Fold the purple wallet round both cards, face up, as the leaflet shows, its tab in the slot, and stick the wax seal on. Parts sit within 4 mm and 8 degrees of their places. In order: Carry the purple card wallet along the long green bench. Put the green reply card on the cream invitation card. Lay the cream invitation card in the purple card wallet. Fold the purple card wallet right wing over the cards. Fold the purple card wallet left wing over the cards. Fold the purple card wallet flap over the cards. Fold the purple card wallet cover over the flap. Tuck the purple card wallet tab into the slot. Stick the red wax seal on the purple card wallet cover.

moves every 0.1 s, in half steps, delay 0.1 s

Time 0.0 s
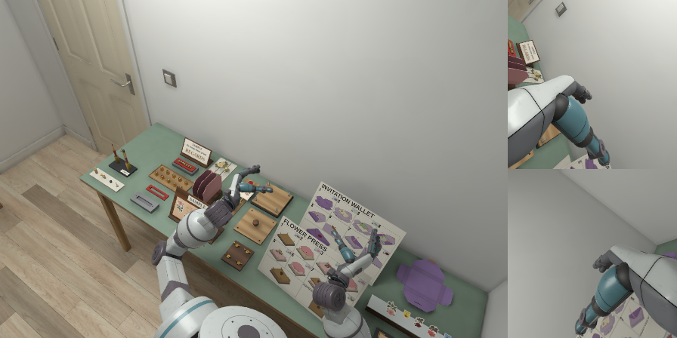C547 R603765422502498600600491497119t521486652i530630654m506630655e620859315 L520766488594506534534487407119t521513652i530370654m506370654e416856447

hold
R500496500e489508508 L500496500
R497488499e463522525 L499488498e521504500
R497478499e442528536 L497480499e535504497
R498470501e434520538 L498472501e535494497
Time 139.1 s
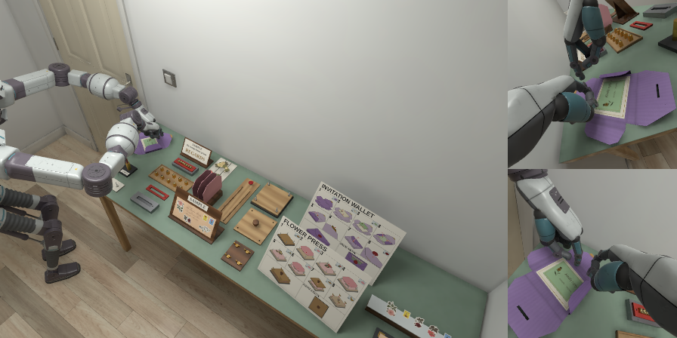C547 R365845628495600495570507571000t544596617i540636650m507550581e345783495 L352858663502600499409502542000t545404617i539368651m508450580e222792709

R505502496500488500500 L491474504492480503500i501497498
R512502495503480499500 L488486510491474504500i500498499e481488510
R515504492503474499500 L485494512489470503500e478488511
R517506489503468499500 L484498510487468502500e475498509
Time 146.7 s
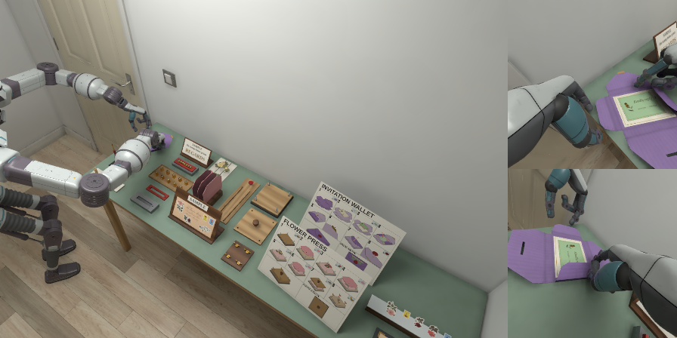C547 R374861623500600502519498598000t544596617i540636650m507550581e342791487 L337858670510593465417488446032t522478653i522406655m508446593e202794714

L500508500
L500508500
L502508501
L502508501
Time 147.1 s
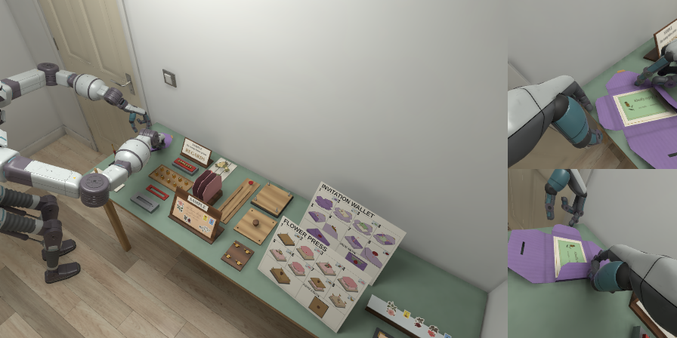C547 R374861623500600502519498598000t544596617i540636650m507550581e342791487 L337860670509593466417488446032t522478653i522406655m508446593e202795714

R500510500 L500502500
L500500500
hold
Ri501499500
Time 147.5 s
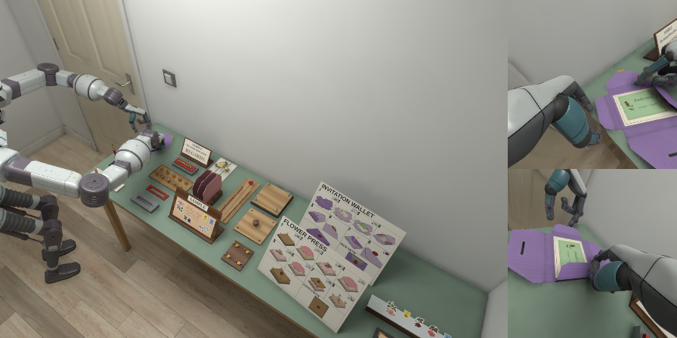C547 R374861623500600502519498598000t544596617i540636650m507550581e342791487 L337860670509594466417489446032t522478653i522406655m508446593e202795714

R500508500496502500500
hold
Ri500499500 L502502501498500499500
L504502497495500497500
R500508500 L505502494492498494500
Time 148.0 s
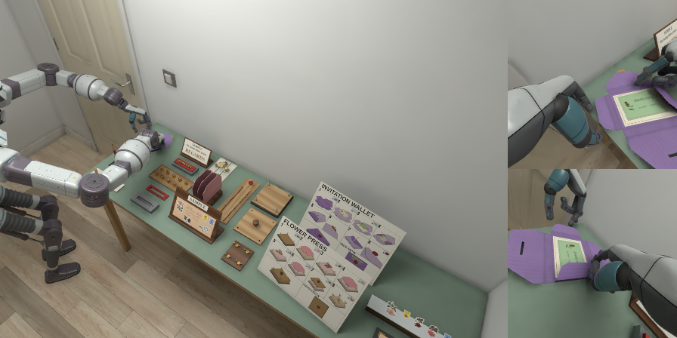C547 R374861623500600502520498598000t544596617i541636649m507550581e342791487 L338860670510593465417488446032t522478653i522406655m508446593e202795714

Ri499499501 L503502495481500488500
Ri499498501 L497506501473500482500
Ri499498501 L496506507470500480500
L496508507468500479500
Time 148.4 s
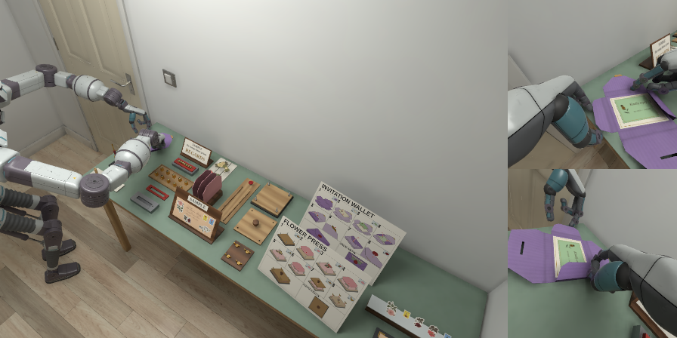C547 R374861623500600502519498598000t544596617i541636649m507550581e342791487 L338860669517587454416489447032t522478653i522406655m508446593e197798714

L497508505468500479500
Ri499499501 L497506505471500478500e466510500
L500502504479500484500
L502500501487498491500
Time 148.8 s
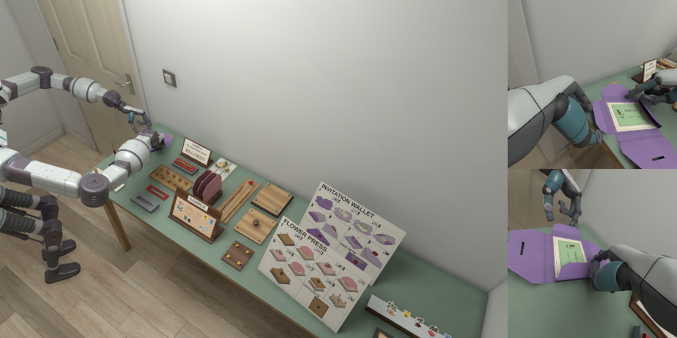C547 R374861623500600502519498598000t544596617i540636649m507550581e342791487 L338860669530571437414491450032t522478653i522406655m508446593e189801714

L505496496
R501510498 L503496495498500499500
L505498491
R500508500 L506500489
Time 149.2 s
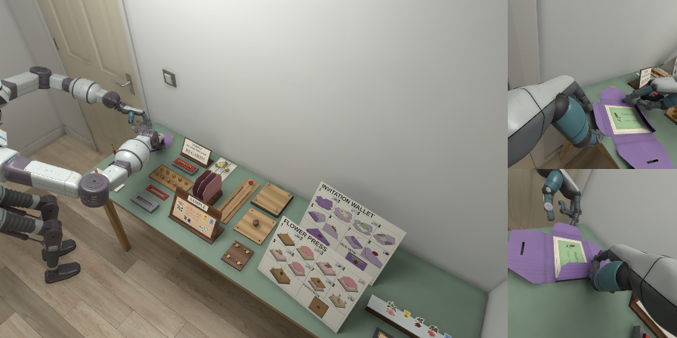C547 R374861623500600502519498598000t544596617i540636650m507550581e342791487 L338859669533566433414492449032t522478653i522406655m508446593e187802714

L506500488503500504500
L507498486506500505500
L508494484511500508500
L511492483515500510500
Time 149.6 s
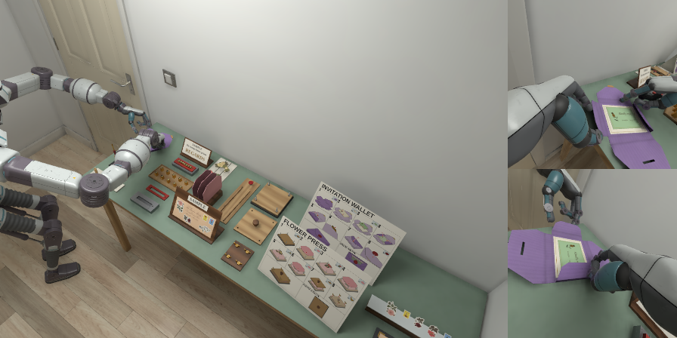C547 R374861623500600502519498598000t544596617i540636650m507550581e342791487 L340859666532568434414491449032t522478653i522406655m508446593e189802714

Ri500498500 L512490481520500513500
L513490480525502517500
L514490478528504519500e557476498
L515492476530508520500e565474496
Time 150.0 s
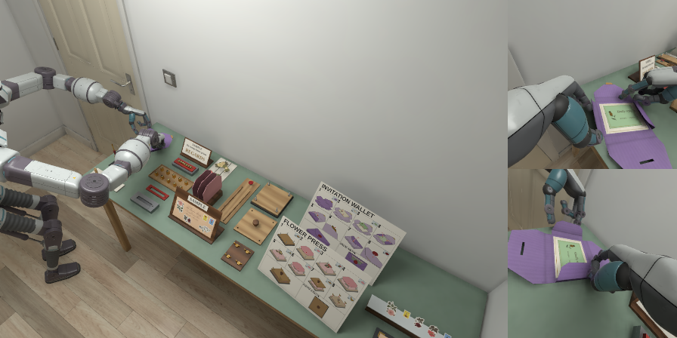C547 R374861623500600502519498598000t544596617i540636649m507550581e342791487 L341857663525580445415490448032t522478653i522406655m508446593e196801713

R501510498 L514494478528510519500
L512496481525510517500
R500508500 L505496494522512514500i499499500
L498496508519514510500
